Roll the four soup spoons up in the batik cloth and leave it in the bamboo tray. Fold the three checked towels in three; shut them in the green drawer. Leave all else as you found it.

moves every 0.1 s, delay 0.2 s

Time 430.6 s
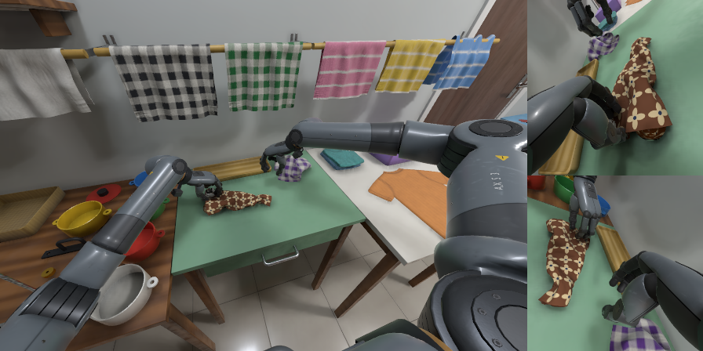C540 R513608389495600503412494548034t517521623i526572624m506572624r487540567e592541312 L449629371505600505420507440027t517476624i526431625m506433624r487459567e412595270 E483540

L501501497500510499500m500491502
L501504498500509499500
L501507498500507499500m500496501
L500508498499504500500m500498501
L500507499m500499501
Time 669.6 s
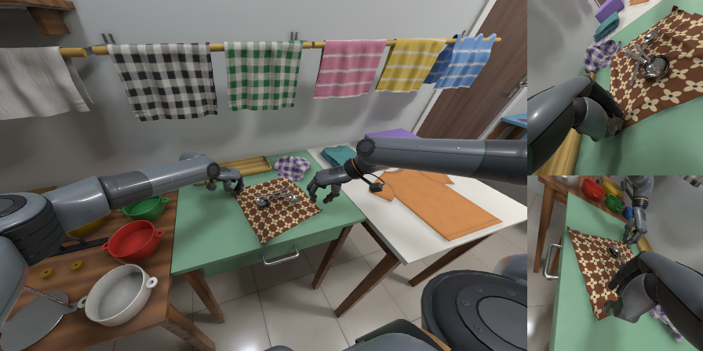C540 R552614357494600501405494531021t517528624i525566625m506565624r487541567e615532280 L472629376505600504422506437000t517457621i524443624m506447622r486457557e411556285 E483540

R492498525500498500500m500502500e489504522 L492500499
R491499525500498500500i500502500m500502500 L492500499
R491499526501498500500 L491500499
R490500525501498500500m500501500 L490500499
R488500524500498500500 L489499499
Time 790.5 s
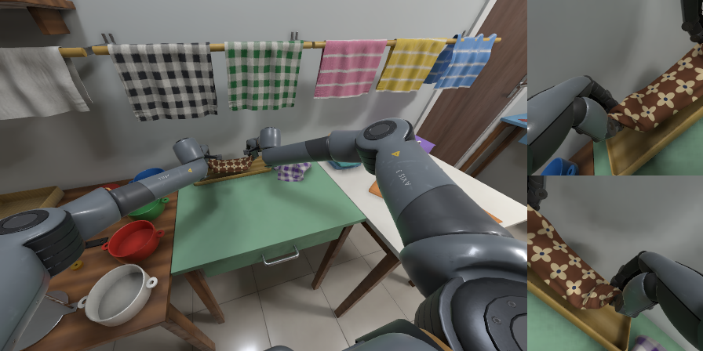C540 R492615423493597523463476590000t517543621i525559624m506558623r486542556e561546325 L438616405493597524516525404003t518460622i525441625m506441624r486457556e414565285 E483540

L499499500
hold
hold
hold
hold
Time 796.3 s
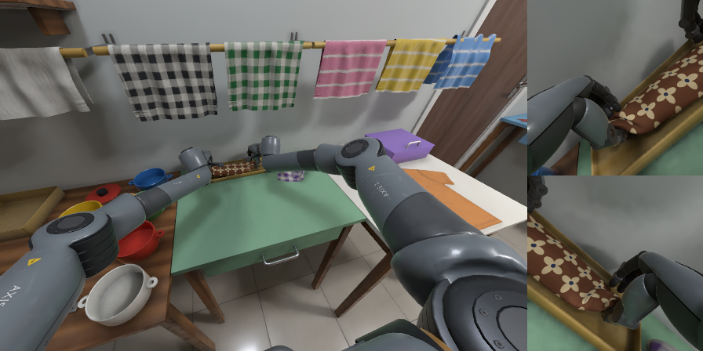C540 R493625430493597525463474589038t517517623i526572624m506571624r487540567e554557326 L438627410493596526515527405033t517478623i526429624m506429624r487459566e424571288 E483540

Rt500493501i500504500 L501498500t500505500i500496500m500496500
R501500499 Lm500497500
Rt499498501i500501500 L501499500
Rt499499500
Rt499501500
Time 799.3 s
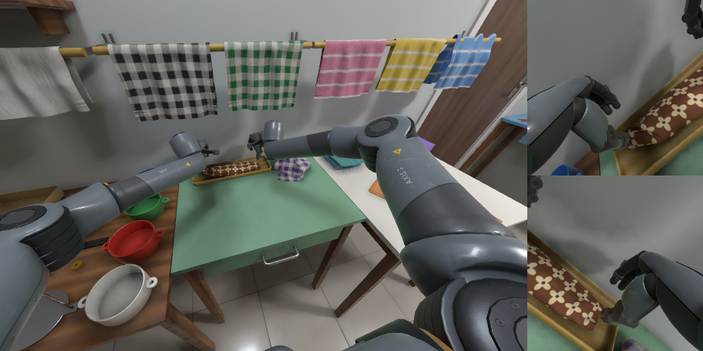C540 R496610427493597525463474589044t517516624i526577625m506577624r487540567e561545325 L437611406493596526515526405044t517484623i526423624m506423624r487459566e414563285 E483540

hold
R508497497 L506498494499501500500
R517494495499500500500 L513496487498503500500t500499500
R527491493498500501500t500504500i500498500m500498500r500500499 L519493479498506499500t500495500i500502500m500502500e484492493
R533490491498500501500t500502500r500501500 L525491474497507498500t500498500
R537492490498501500500t500504500i500498500e528485489 L528493473496508498500t500497500
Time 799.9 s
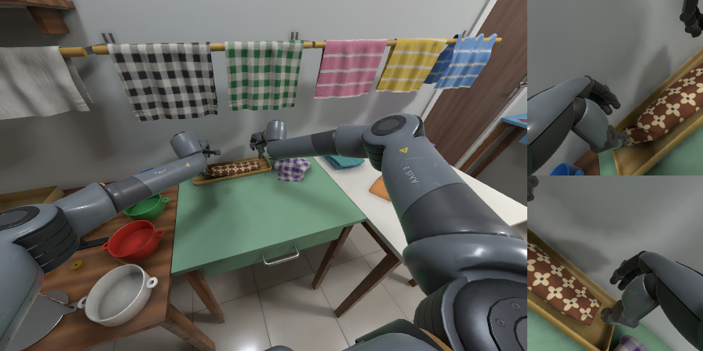C540 R499609426493597524463475590044t517516624i526577625m506577624r487540567e565543324 L440610403494597525513525404044t517483623i526423624m506423624r487459566e412562284 E483540

R537495490498501500500t500508499i500496500m500496500r500500497e526485488 L531495474496509498500t501493500i500503500m500503500r500500497
R537498490498501500500t500501500i500499500m500499500r500499500 L532497475497509498500t500499500i500501500m500501500r500501500
R537499490498502500500r500500501 L532498476498508499500
R537499490498502499500r500500502 L533499477499508500500t500503500r500500502
R537500490498502499500i500499500m500499500 L533499478499509500500t500501500i500501500m500501500
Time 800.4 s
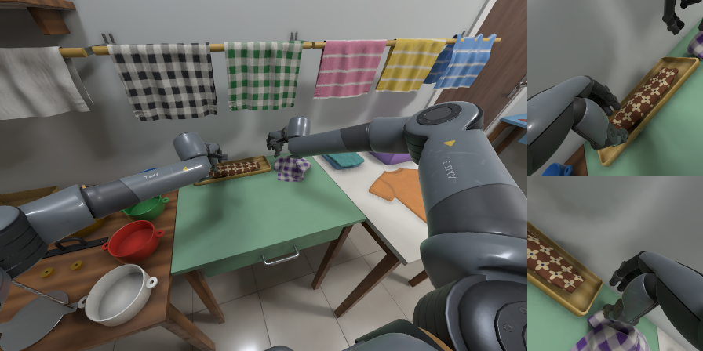C540 R518606420492597521465477591033t517523623i526573624m506573624r487540565e579536318 L456607390500598520499520402034t517477623i526427624m506426624r487460565e405559280 E483540

R536500489i500499500m500499500 L534499478499509500500m500501500e500496500
R536500489499502500500t500501500i500499500 L534499479499509500500
R536499490499503499500 L535499480499508500500t500496500i500501500m500501500r500500499
R535499490498502499500 L535499482498508500500t500499500r500501500
R532499491498501500500i500499500m500499500 L533499484499508500500t500497500i500501500m500502500r500500499
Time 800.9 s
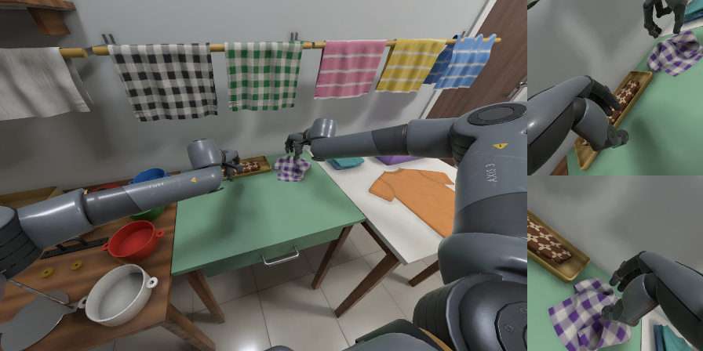C540 R538606414493598519468480593036t517521624i526573625m506573624r487540567e592534310 L474606377503598519483519403036t517479623i526427624m506427624r487460567e404559280 E483540

R529500492499502500500 L530500486499507500500t500501500m500500501r500500501
R521501493 L523500490499505500500
R514500496499501499500 L515499494500504500500
R506500498 L507500497500502500500m500500499
hold
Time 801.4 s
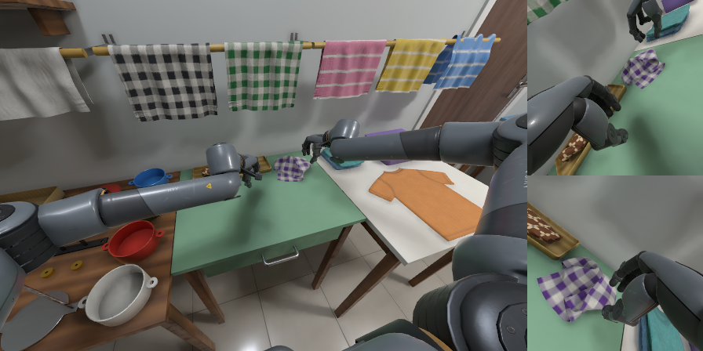C540 R555606409494598517471482594034t517521624i526572624m506572624r487540567e600532302 L490606369505599516471517406033t517478623i526428624m506428625r487460567e409559283 E483540

hold
Lr500500499
Rt500501500 L499500499
R496500500500503500500 L495499496
R491501500499507500500e496500504 L490499494501501499500t500501500i500499500m500499500e489497494
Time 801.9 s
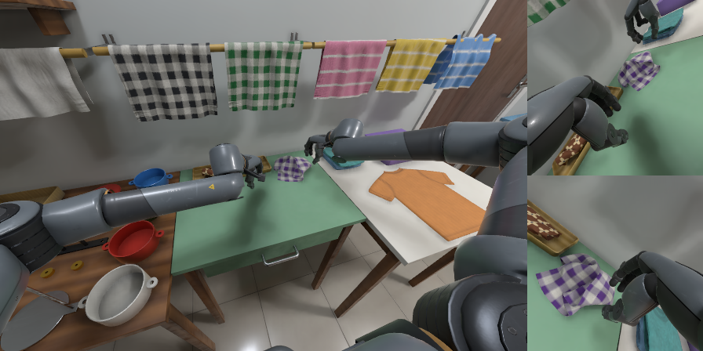C540 R556606409495599516472483594034t517521624i526572624m506572624r487540567e601532301 L492606369505599516469517406034t517478623i526428624m506428624r487460567e409559284 E483540

R485503500498511500500t500504499i500498500m500498500r500500499e492501508 L485499491502503499500
R480504500499514500500t500501500r500501500e490503511 L481498488502503499500t500501500i500498500
R480506500499515499500t500503500i500499500m500499500r500500499 L479498486502503499500t500501500i500499500
R481506500498515500500t500499500r500500501 L479498486502503499500t500501500i500499500m500499500
R481508500498515500500 L480498487502503499500t500501500
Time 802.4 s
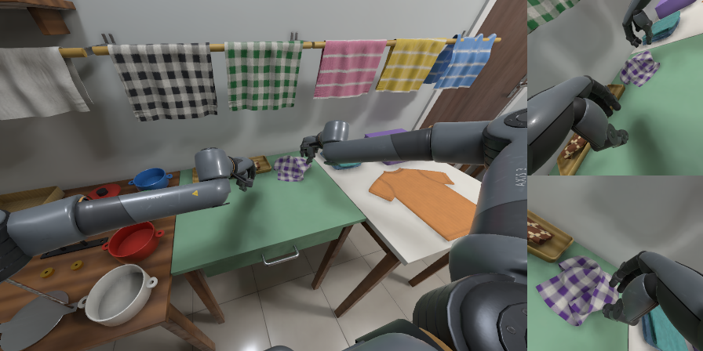C540 R550607409498599515489485598030t517524623i526570624m506570624r487541566e598533304 L485605364507598519466520408036t517479623i526427624m506427624r487460566e402559279 E483540

R481508500498515499500t500499500 L481498488502503499500t500502500i500499500
R482510499498516499500t500504500i500499500m500499500r500500499 L482498488502503499500t500501500m500499500
R483510499498516500500t500501500r500500499 L482498487502503499500t500502500i500499500m500498500
R484511499498515500500t500504500i500498500m500498500 L483497487503504499500i500499500
R485511499498515500500t500499500i500499500m500499500 L483497488503504499500t500502500i500498500m500498500
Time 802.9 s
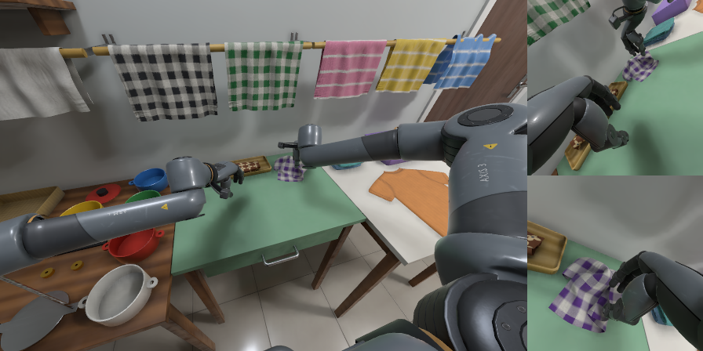C540 R540612409502599512519488598028t517525623i526570624m506570624r487540567e589535312 L475604357510597523461525411039t517481623i526426624m506426624r487460566e391559269 E483540

R485512498498515500500 L484498489502504498500t500502500i500498500
R485513499499515500500r500500501 L484498488502504498500t500503500i500497500m500498500
R486516499499515500500e472508513 L485497488503504498500
R487517498498515500500 L485497489504504498500t500503500i500497500m500497500e489493480
R488516498498514500500t500504500i500498500m500499500r500500499 L487497490503503498500e491494482
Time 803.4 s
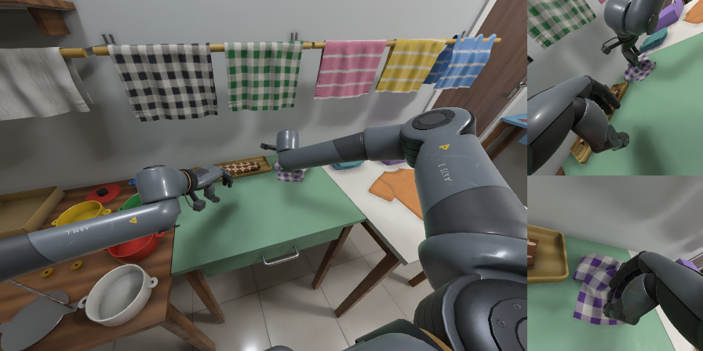C540 R531619409503600508546491588027t517525623i526569624m506569624r487540567e578539319 L466603351515595527456531416045t517484623i526423624m506423624r487460566e383558257 E483540

R490515498499512500500t500499500i500501500m500501500r500500499 L489497491502503498500
R492511499499509500500t500499500i500501500m500500501 L492498493502503499500
R495508499499507500500i500501500 L495499495
Rm500499500r500500501
R500501500 L500500499500500499500
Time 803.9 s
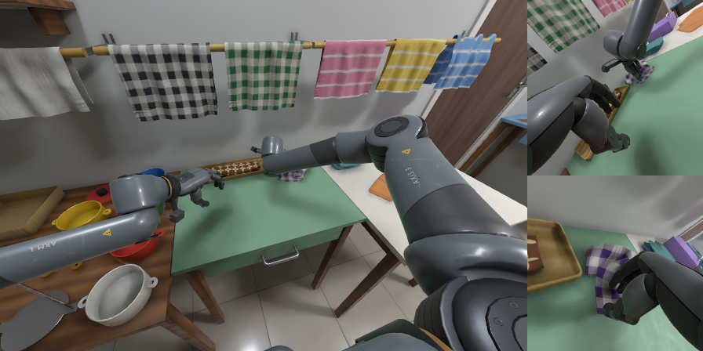C540 R526626408504600505564494576028t517525623i526569624m506569625r487540566e565544324 L460601346519593532452537420050t517486623i527420624m506420624r487460566e378555248 E483540

hold
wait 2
R500501500
R500503501500501500500
R500504501
R500505501500501500500
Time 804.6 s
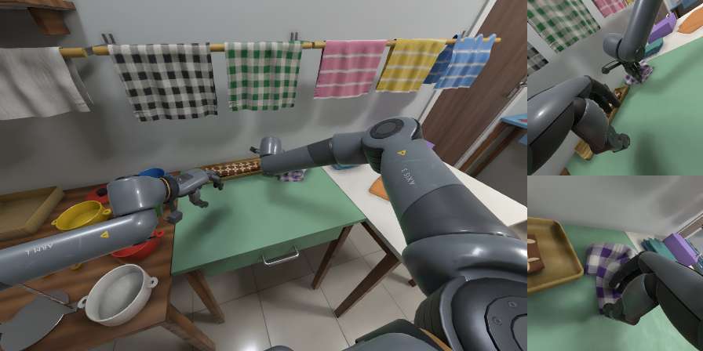C540 R526627408504600504566494575027t517525623i526569624m506568624r487540567e564545324 L460601346520593532452537420050t517486623i527420624m506420624r487460566e378555246 E483540

R500505501500502500500
R500506501500502500500
R500507501t500501500
R501508501500501500500
R501508501t502502500i500499500m500499500r500500499
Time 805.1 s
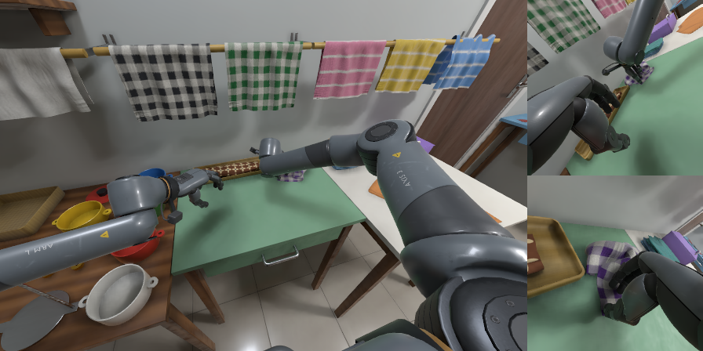C540 R525628409504600505568494573028t516525623i526569624m506568624r487540567e562547325 L460601346520593532452537421050t517486623i527420624m506420624r487460566e378555247 E483540

Rt502506499i500497499m500497499r500500497
Rt502508499i500497499m500496499
Rt502506499r500500497
Ri500499500r500500497
Rt501499500r500500497
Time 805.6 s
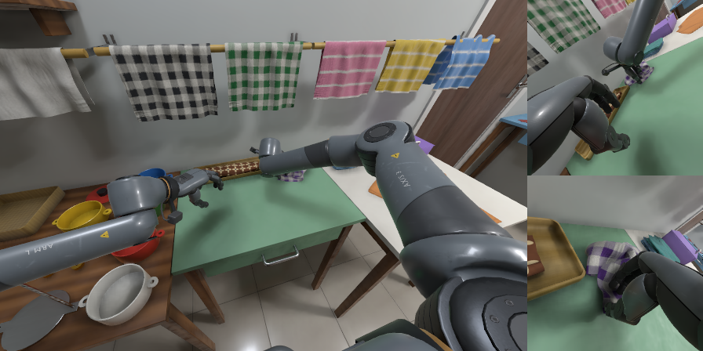C540 R525628409504600505568494573021t516529622i525567624m506566624r487540565e562547325 L460601346520593532452537421050t517486623i527420624m506420624r487460566e378555247 E483540

R501506500t501497501m500501500r500500497
Ri500501501r500501499
Rt500496502m500501501
Rm500501501r500500502
hold
R501506499t500497501i500499500m500499500r500499502
Rr500500502
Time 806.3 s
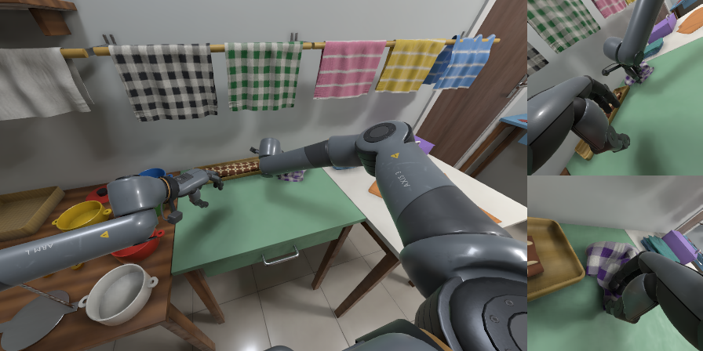C540 R525628410504600505569494573019t517531622i525567625m506566624r487541562e562547325 L460601346520593532452537421050t517486623i527420624m506420624r487460566e378555247 E483540

Rr500500502
L500500501
Rr500500501
R500506499r500500501
Rt500496501r500500502
R499506498t500498501i500499500m500499500
Rt500503500i500496499m500497499r500500499
R499506498t501510497i499493498m500493497r500500497
R499506498t502518494i499489497m500490496
Rt502515495r500500497
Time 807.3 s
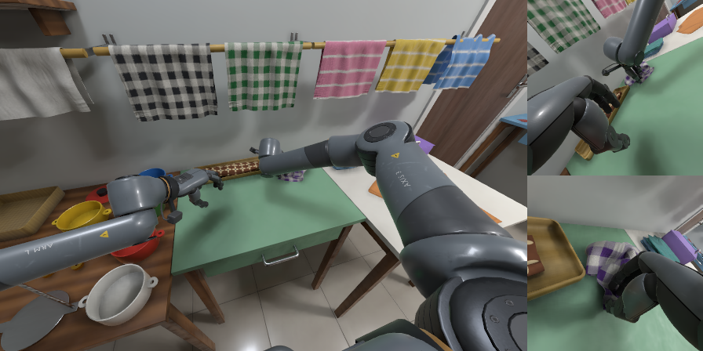C540 R525628409504600505569494573015t517533622i525565624m506563624r487541566e562547325 L460601346520593532452537421050t517486623i527420624m506420624r487460566e378555247 E483540

R500504499t501507498m500496499r500500497
Rt501503499i500497499m500498500
R500505499t500500501i500498500m500499501r500500497
R500506499t500497502i500499501m500500501
Rt500496502i500500501r500501497
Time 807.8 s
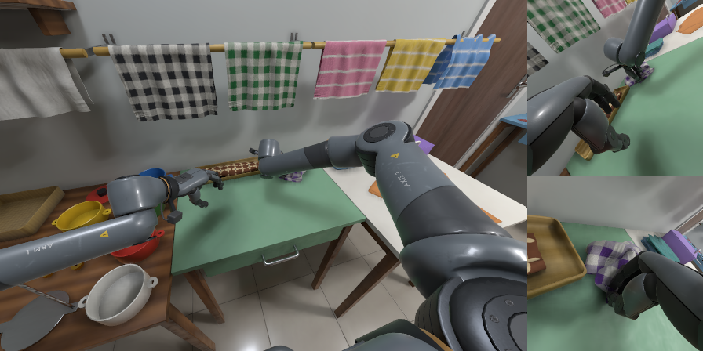C540 R525629409504600505569493572000t518542620i525558623m506557622r487541561e562547325 L460601346520593532452537421050t517486623i527420624m506420624r487460566e378555247 E483540

Rt499495502m500500501r500501499
Rr500501500
Rt499494502i500501501m500501501r500500502
Rr500500503
Rr500499504
Rt500498501i500499500m500499500
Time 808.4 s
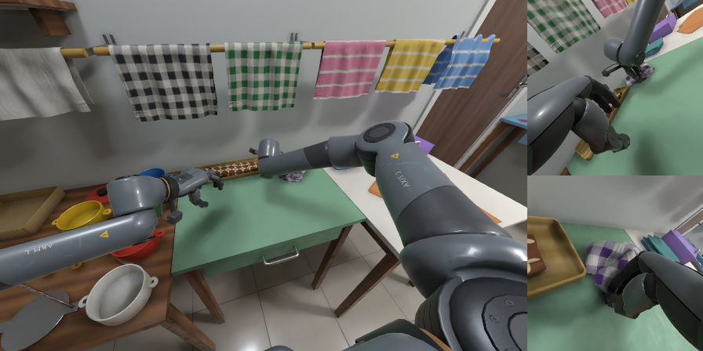C540 R525629409504600505569493572000t518540621i524558624m506557624r487542559e562548325 L460601346520593532452537421050t517486623i527420624m506420624r487460566e378555247 E483540

R500506499t501506498i500495498m500495498
R500505499t502515495i499491497m500491496r500501498
Rt502518492i499490496m500490495r500500497
Rr500500497
Rt502518492i499489496r500501497
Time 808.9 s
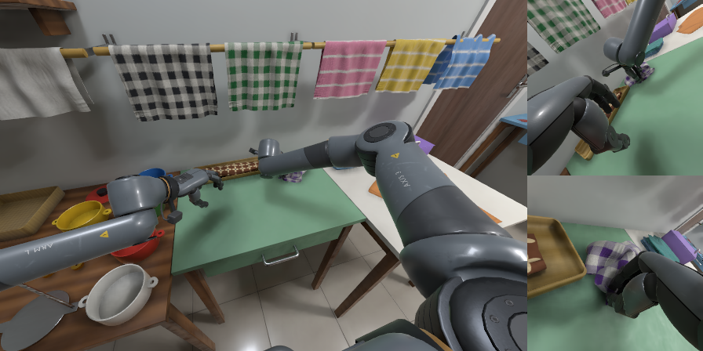C540 R525629409504600505569493572000t518542621i524557624m506554623r487541561e562547325 L460601346520593532452537421050t517486623i527420624m506420624r487460566e378555247 E483540

R500504499r500501498
Rm500491496r500501498
hold
Rr500501499
Ri499488496
hold
Rt503518492m500491495
R500503499t503519492
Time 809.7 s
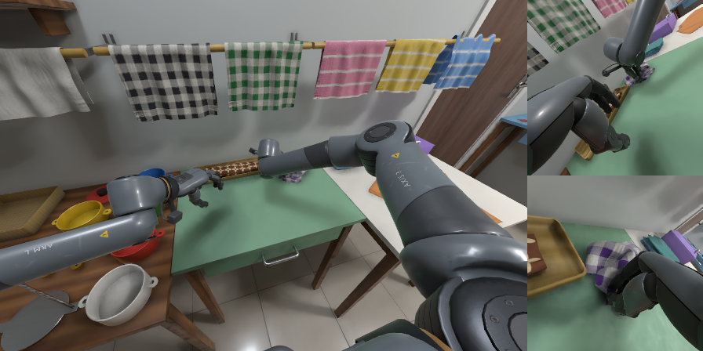C540 R525629409504600505569493572000t517542621i524556624m506554623r486543557e562547325 L460601346520593532452537421050t517486623i527420624m506420624r487460566e378555247 E483540

R501501499m500490495
R501498499
R501494498i499488495
R501489498i499487495
R500487498
R500488497
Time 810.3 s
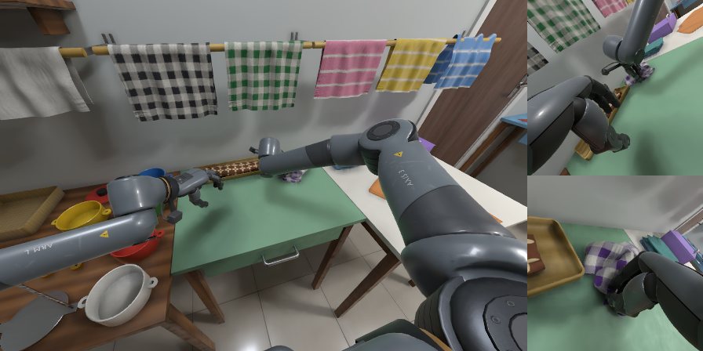C540 R525627407504600504569494573000t517542621i524556624m506554623r486543557e563546325 L460601346520593532452537420050t517486623i527420624m506420624r487460566e378555246 E483540

R500489497t503520491
R501490497
R500490497
R500491497
R500493498
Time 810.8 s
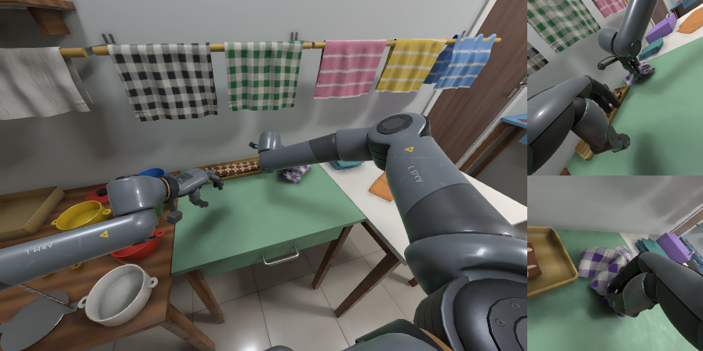C540 R525621406504600504569494573000t517542621i524556624m506554623r486543557e565543324 L460601346520593532452537420050t517486623i527420624m506420624r487460566e378555246 E483540

R500496498
hold
hold
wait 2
R502492497501497499500
R505483493503493498500e514485494
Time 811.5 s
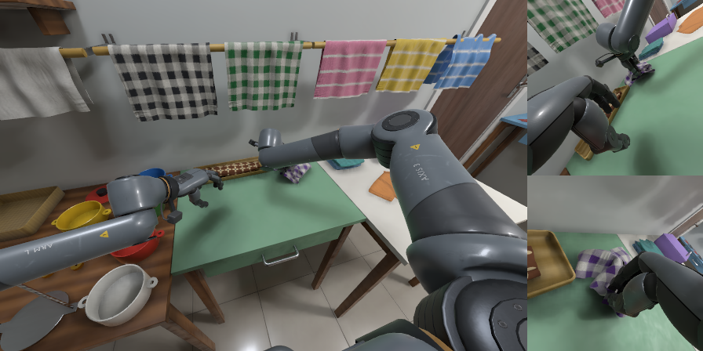C540 R525618405504600504569494573000t517542621i524556624m506554623r486543557e567541323 L460601346520593532452537420050t517486623i527420624m506420624r487460566e378555246 E483540

R508473489504489498500
R509466486505487497500
R508463486505486497500
R506464486505485497500
R505466485506485497500
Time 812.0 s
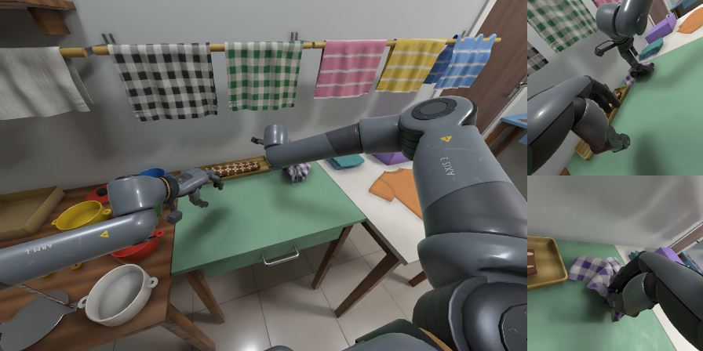C540 R528608401507599511557487581000t517542621i524556624m506554623r486543557e576534319 L460601346520593532452537421050t517486623i527420624m506420624r487460566e378555246 E483540

R504467484507486498500e527485478
R504467484507486499500
R504468484506486499500
R503468484506486499500
R502469484506486498500
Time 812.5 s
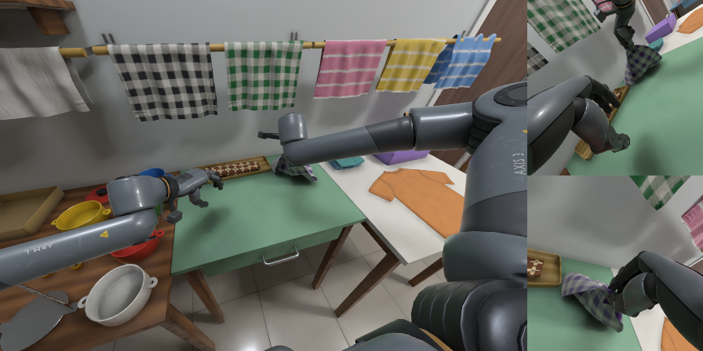C540 R531589393507597524532475591000t517542621i524556624m506554623r486543557e592526308 L460601346520593532452537420050t517486623i527420624m506420624r487460566e378555246 E483540

R502470484506486498500
R501470485507485499500
R501470486507485500500
R501471487506486500500
R500472488506486500500
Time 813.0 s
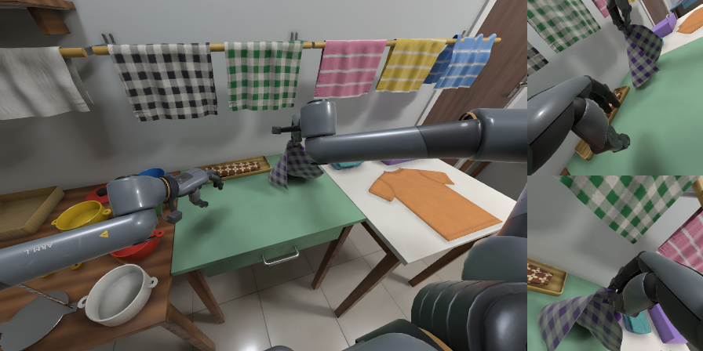C540 R531572385501593537506463593000t517542621i524556624m506554623r486543557e605526294 L460601346520593532452537420050t517486623i527420624m506420624r487460566e378555246 E483540

R498473488506485501500
R497473488505485502500
R497473489505485502500
R496474489506485502500
R494474489506485503500
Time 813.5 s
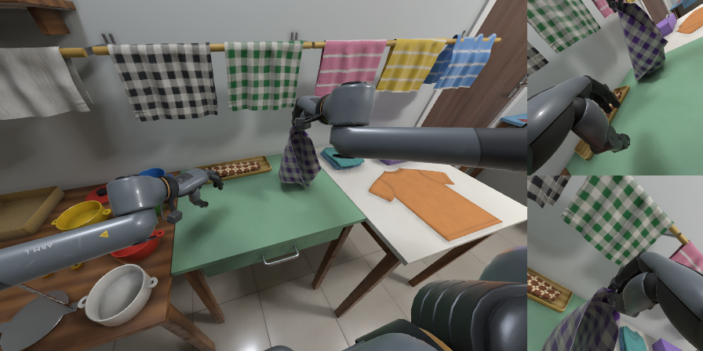C540 R530557378489588546481453586000t517542621i524556624m506554623r486543557e613528280 L460601346520593532452537420050t517486623i527420624m506420624r487460566e378555246 E483540

R494474489505485502500
R494474490505486502500
R493474491505486503500
R493474492505485503500
R493474492504485503500
